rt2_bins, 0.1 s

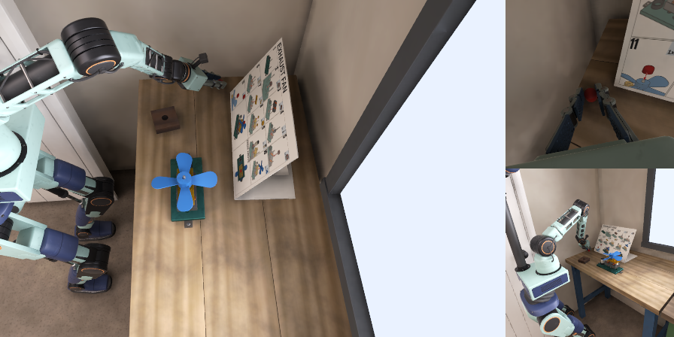R 626 360 27, 63 38 -68, 52 -86 0, 26. Base. Camera 568 -545 1058, 12 46 -88, 99 -11 8

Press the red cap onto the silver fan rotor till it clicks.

0 128 128 128 128 128 128 231 128 128 128
